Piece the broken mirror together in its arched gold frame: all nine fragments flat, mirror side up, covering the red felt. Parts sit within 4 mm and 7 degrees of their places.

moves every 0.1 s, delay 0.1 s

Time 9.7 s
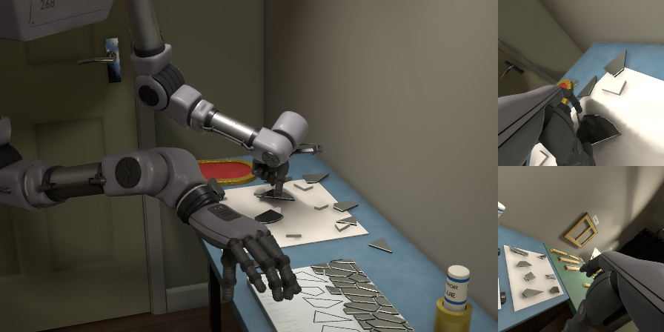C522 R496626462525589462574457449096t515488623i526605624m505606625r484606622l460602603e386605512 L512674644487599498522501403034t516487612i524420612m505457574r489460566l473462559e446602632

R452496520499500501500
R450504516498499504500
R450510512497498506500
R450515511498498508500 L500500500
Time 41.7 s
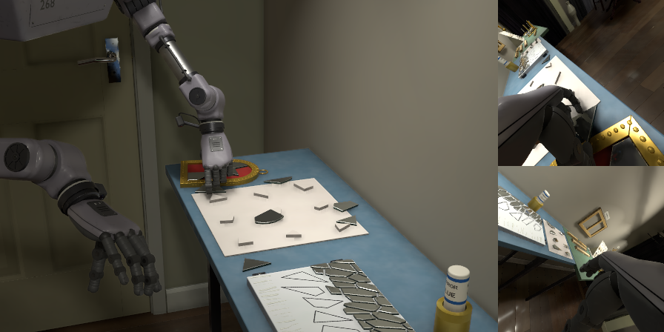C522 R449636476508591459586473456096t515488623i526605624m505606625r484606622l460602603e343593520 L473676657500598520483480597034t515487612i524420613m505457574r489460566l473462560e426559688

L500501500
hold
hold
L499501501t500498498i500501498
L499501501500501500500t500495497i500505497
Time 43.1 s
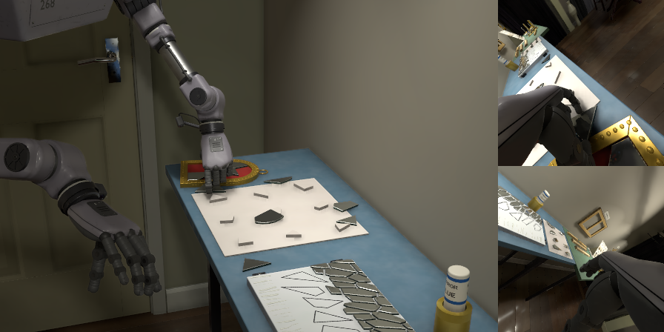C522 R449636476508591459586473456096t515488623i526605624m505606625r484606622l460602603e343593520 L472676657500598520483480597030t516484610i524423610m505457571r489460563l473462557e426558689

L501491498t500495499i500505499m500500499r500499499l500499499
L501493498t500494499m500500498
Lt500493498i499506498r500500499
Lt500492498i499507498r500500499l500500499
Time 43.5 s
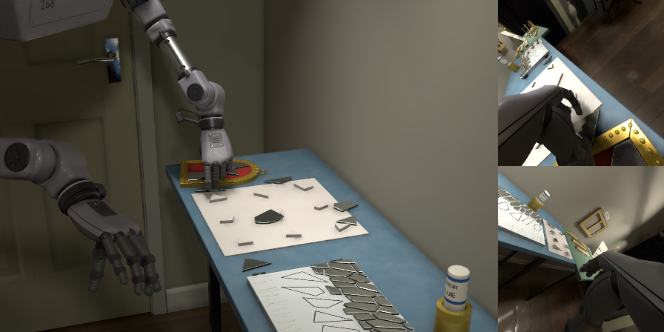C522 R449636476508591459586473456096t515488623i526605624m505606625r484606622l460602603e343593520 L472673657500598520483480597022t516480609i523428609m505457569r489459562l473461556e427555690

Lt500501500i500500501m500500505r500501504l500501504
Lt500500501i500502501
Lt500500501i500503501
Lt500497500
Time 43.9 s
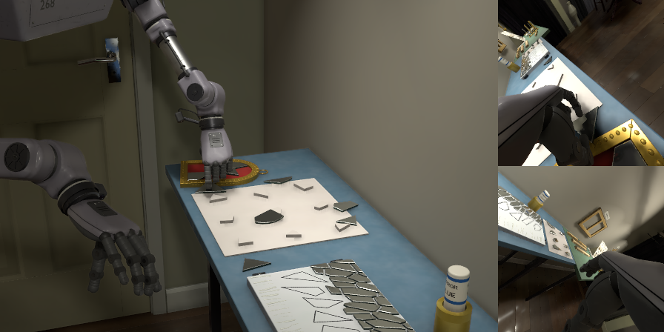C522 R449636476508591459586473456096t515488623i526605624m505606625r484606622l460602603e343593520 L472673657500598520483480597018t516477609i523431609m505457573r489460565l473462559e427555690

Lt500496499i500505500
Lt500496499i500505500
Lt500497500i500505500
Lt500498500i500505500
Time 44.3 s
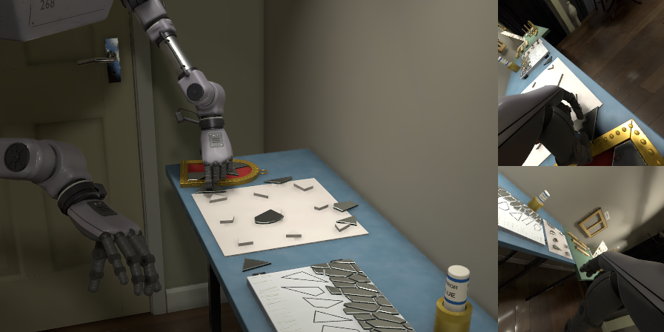C522 R449636476508591459586473456096t515488623i526605624m505606625r484606622l460602603e343593520 L472673657500598520483480597010t516472608i522438609m505457574r489460566l473462560e427555690

Lt500497500i500505500
Lt500497500i500505500
Lt500496500i500505500
Lt500496500i500505500
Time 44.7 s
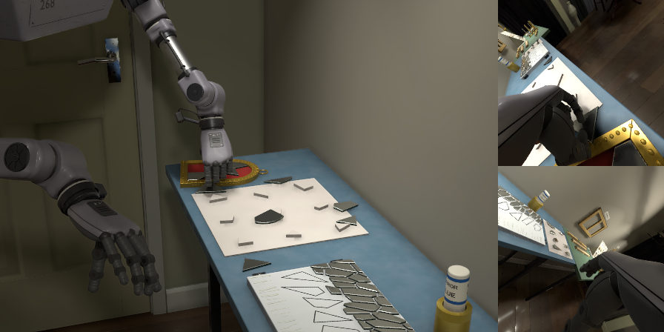C522 R449636476508591459586473456096t515488623i526605624m505606625r484606622l460602603e343593520 L472673657500598520483480597005t516469608i522444609m505457574r489460566l473462560e427555690

Lt500496500i500505500
Lt500496500
Li500499500
Lt500502500i501491500
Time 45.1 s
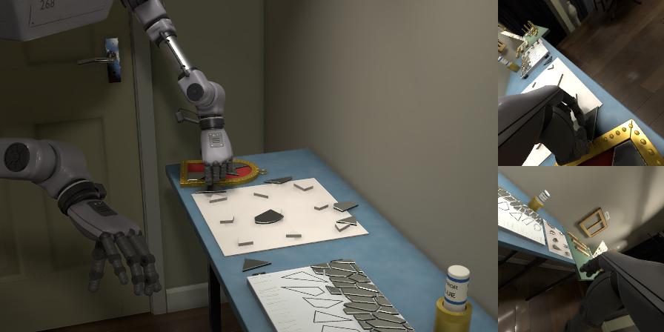C522 R449636476508591459586473456096t515488623i526605624m505606625r484606622l460602603e343593520 L472673657500598520483480597000t516464609i521450609m505457574r489460566l473462560e427555690

L500499500t500506500i501488500
L500498500t499510500i501487500
L500498500t500511500i501489500
L500498500t500510500i501489500
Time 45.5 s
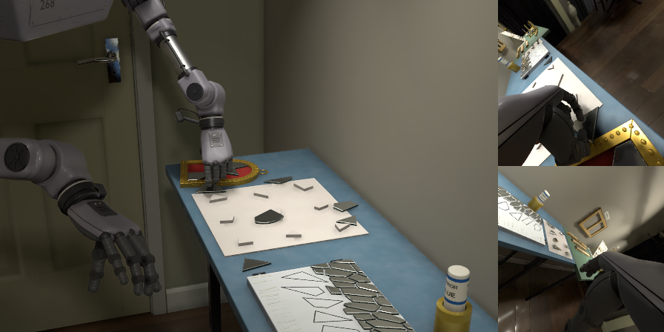C522 R449636476508591459586473456096t515488623i526605624m505606625r484606622l460602603e343593520 L473673657500598520483480597007t516469608i522438609m505457574r489460566l473462560e428555691

Lt500510501i501489500
L499498500t500511503i501490503
L499498500t500508503
L500498500
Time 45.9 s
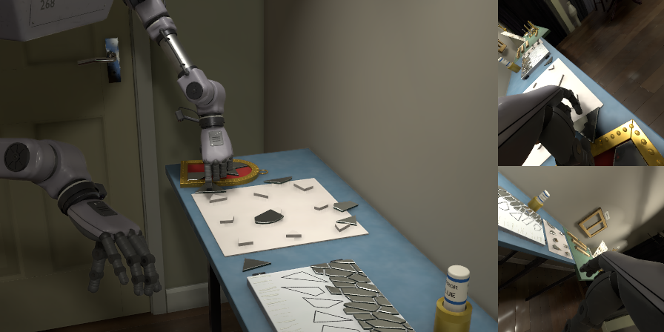C522 R449636476508591459586473456096t515488623i526605624m505606625r484606622l460602603e343593520 L472672657500598520483480597030t515485611i524422611m505457574r489460566l473462560e428554691

L501498500i500499501
L501496500
L500492499499500500500
L500495499498498500500
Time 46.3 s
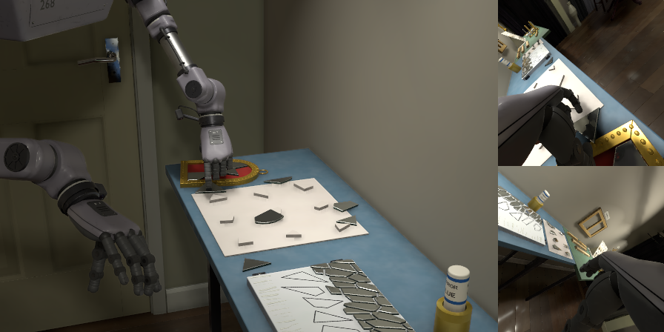C522 R449636476508591459586473456096t515488623i526605624m505606625r484606622l460602603e343593520 L473671657500598520483480597034t515487612i524420613m505457574r489460566l473462560e429552692

L499504500497494500500
L499512500498494500500
L499514500501496500500
L500512501502498500500
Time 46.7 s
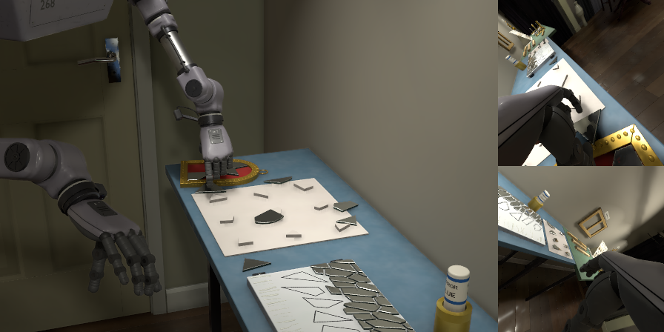C522 R449636476508591459586473456096t515488623i526605624m505606625r484606622l460602603e343593520 L472673656499599517477483596034t515487612i524420613m505457574r489460566l473462560e427555690

L500509501
L500505501
L500502501
hold
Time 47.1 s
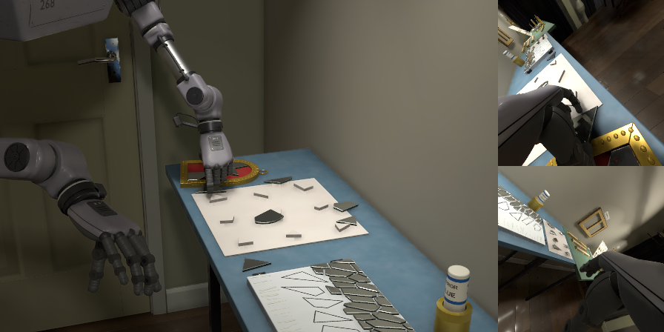C522 R449636476508591459586473456096t515488623i526605624m505606625r484606622l460602603e343593520 L472676657498598518475482595034t515487612i524420613m505457574r489460566l473462560e425558689

hold
hold
L500501500
L500502501501500500500
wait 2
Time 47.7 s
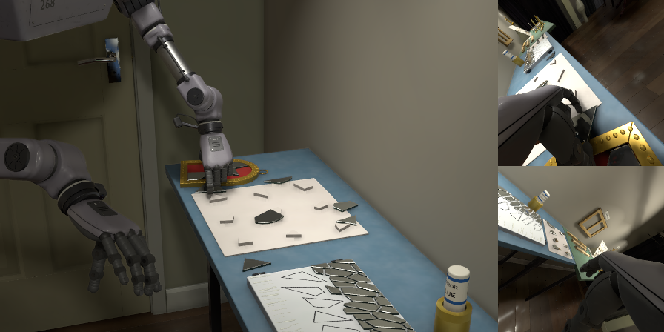C522 R449636476508591459586473456096t515488623i526605624m505606625r484606622l460602603e343593520 L472676657498598519475481595034t515487612i524421613m505457574r489460566l473462560e425559688

hold
L500501500
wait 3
L500501501500501500500t500496497i500503497
Lt500495497i500504497
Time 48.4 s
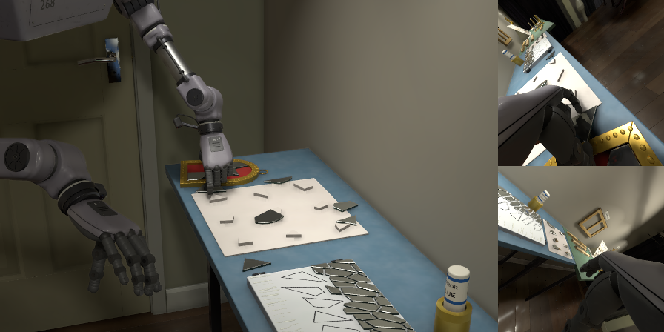C522 R449636476508591459586473456096t515488623i526605624m505606625r484606622l460602603e343593520 L472677657498598519476481595034t515487612i524421612m505457574r489460566l473462560e425559688

Li500504498
Lt501497500i500504500m500500499l500500499
Lm500500498r500500498l500500498
Lt501496500i500504499m500500497
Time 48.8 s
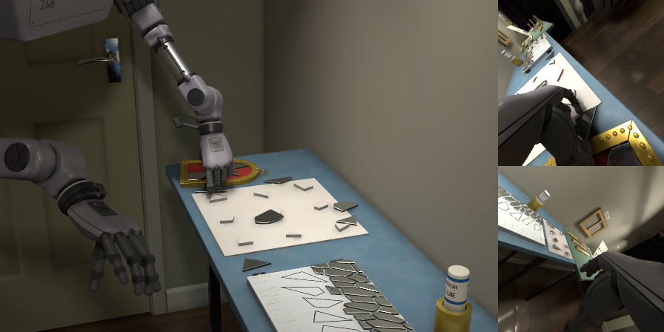C522 R449636476508591459586473456096t515488623i526605624m505606625r484606622l460602603e343593520 L472677657499598519476481595030t515485609i524423610m505457573r489460566l473462559e425559688

Lr500500498l500500498
hold
L500498500
L500496499
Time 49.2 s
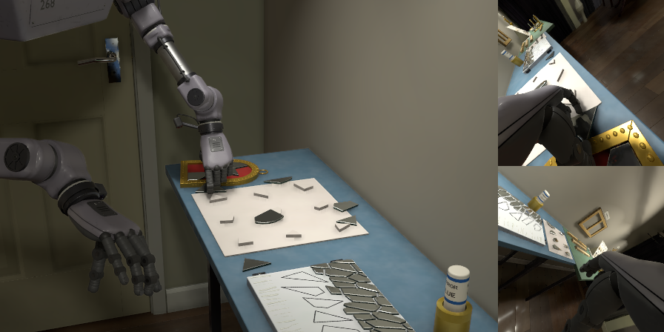C522 R449636476508591459586473456096t515488623i526605624m505606625r484606622l460602603e343593520 L472677657498598519476481595030t516485610i524423610m505457571r489460563l473462557e425559688

L500493499
L500491498t500494499i500505499m500500499r500499498l500499499
L500493499
Lt500493498i499506498m500500498l500499499
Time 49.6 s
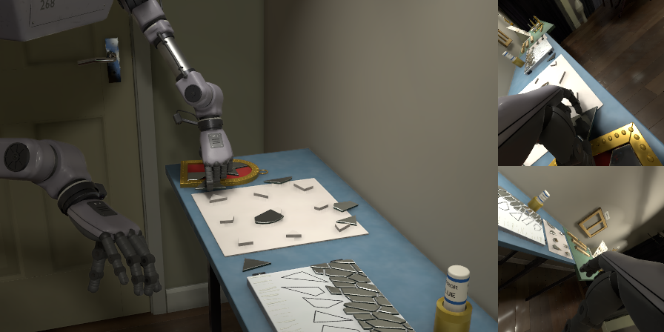C522 R449636476508591459586473456096t515488623i526605624m505606625r484606622l460602603e343593520 L472673657499598519476481595030t515484610i524423610m505457570r489459562l473462556e426555690

hold
Lt501492498i499508497m500500498r500500499l500500499
L500499500
L500494503499502500500t501490498i499509497m500500498r500500498l500500499
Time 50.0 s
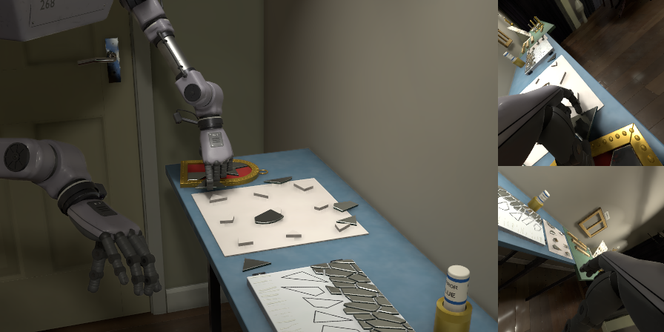C522 R449636476508591459586473456096t515488623i526605624m505606625r484606622l460602603e343593520 L472673657499598519476481595030t515484609i524423610m505456568r489459561l473461555e426555690

L500488506498505501500
L501487512497508501500t502489498i499511497l500500499
L500491515496510502500
L500494518495512502500t502487498i499512496m500499499r500499499l500499498
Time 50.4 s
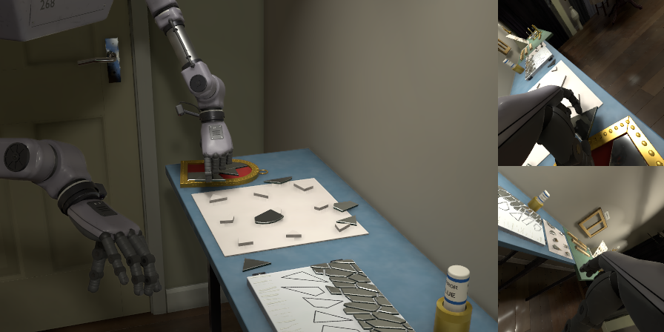C522 R449636476508591459586473456096t515488623i526605624m505606625r484606622l460602603e343593520 L472669661499599515487485598030t515484610i524423610m505457567r488459559l473461554e439545695

L501496520495515502500
L502497527494520502500t502486497i499514495m500499498r500499499
L502498533493525502500
L502498537493528502500t502484496i499515495r500500499l500500499
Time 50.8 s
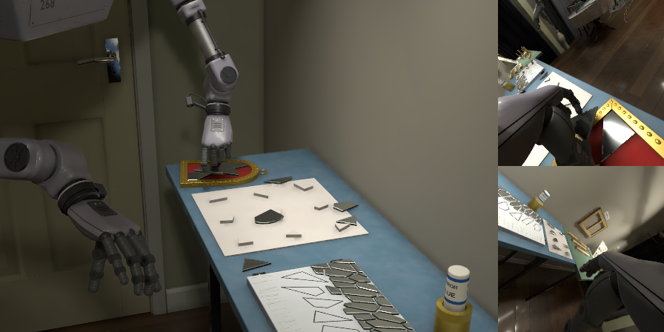C522 R449636476508591459586473456096t515488623i526605624m505606625r484606622l460602603e343593520 L473667672500600507515493599030t515484610i524423610m505455565r488458558l472460553e448543694

L501500538494529502500
L500503538496529501500t503483496i499516494m500500499r500500498
L501507538497528501500
L501512530499522501500
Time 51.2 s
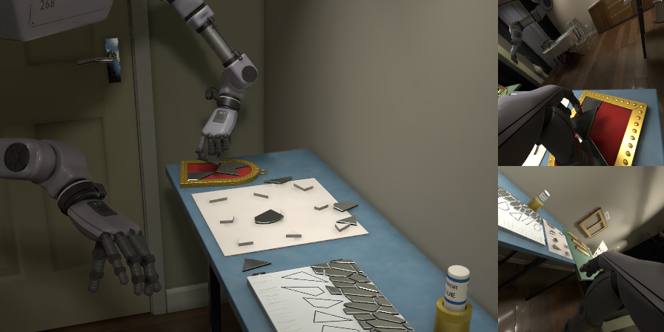C522 R449636476508591459586473456096t515488623i526605624m505606625r484606622l460602603e343593520 L474668688500600499554501584030t515484610i524423611m505455564r488458556l472460552e448554690

L500516519500515500500
L499515509501508500500
L500510503
L500505500
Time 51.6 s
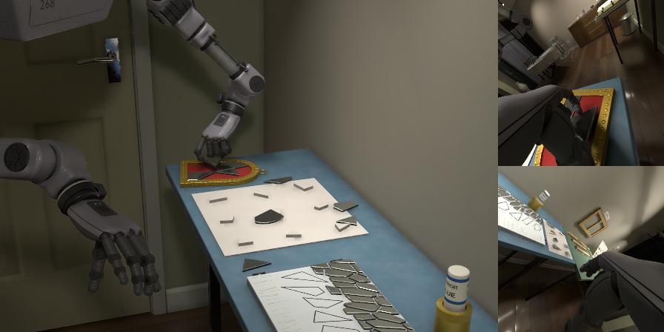C522 R449636476508591459586473456096t515488623i526605624m505606625r484606622l460602603e343593520 L474674693500600498566501575030t515484610i524423611m505455564r488458556l472460552e448564685

L500502500
hold
hold
L499502500501498501500
L498503501501497501500
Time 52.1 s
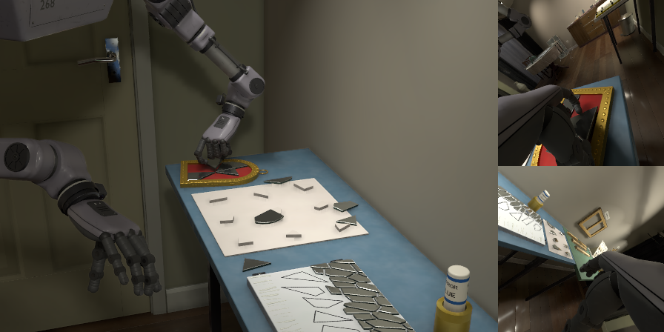C522 R449636476508591459586473456096t515488623i526605624m505606625r484606622l460602603e343593520 L474674693500600499565501576030t515484610i524423611m505455564r488458556l472460552e448565684

L499503500501498501500
L500503500
L500503500
L500503500
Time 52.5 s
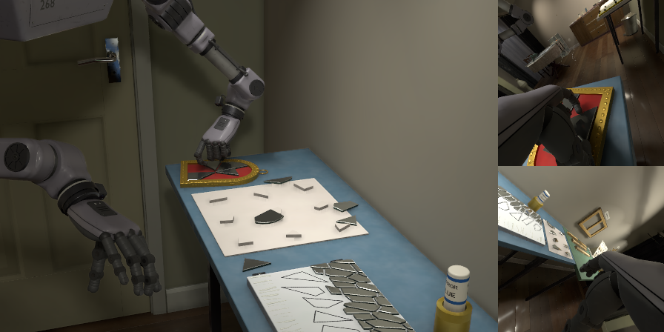C522 R449636476508591459586473456096t515488623i526605624m505606625r484606622l460602603e343593520 L473676693498600500563501577030t515484610i524423611m505455564r488458556l472460552e448567683

hold
hold
hold
Lt501491498i499509497
L500500500499500499500t501500500i500501500
